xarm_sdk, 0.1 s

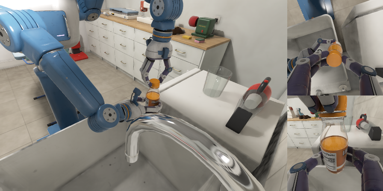R 616 196 95, -7 95 -29, 100 8 2, 47, tips 0 -33 146, 12 31 146, -12 31 146. L 613 203 199, -1 -3 -100, 32 95 -3, 30, tips 0 23 145, 12 -23 146, -12 -25 146. Camera 915 -158 469, -57 58 -59, 68 73 6
right.set_servo_cartesian([616.0, 195.9, 95.0, 176.1, -73.1, 98.4])
right.set_gripper_position(320)
right.move_thumb(0.0, -33.1, 145.5)
right.move_index(11.5, 31.5, 146.0)
right.move_middle(-11.5, 31.3, 146.1)
left.set_servo_cartesian([612.6, 202.9, 199.0, -178.2, -0.1, 161.2])
left.set_gripper_position(204)
left.move_thumb(0.0, 23.5, 144.5)
left.move_index(11.5, -22.7, 146.2)
left.move_middle(-11.5, -25.1, 146.3)

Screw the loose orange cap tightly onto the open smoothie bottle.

right.set_servo_cartesian([617.9, 196.6, 98.3, 174.3, -73.2, 99.8])
right.set_gripper_position(220)
right.move_thumb(0.0, -0.6, 133.4)
right.move_index(11.5, 6.6, 139.4)
right.move_middle(-11.5, 6.2, 139.4)
left.set_servo_cartesian([611.5, 202.6, 196.4, -178.2, -0.2, 154.8])
left.set_gripper_position(103)
left.move_thumb(0.0, -5.5, 131.5)
left.move_index(11.5, -0.1, 138.0)
left.move_middle(-11.5, -0.4, 137.4)
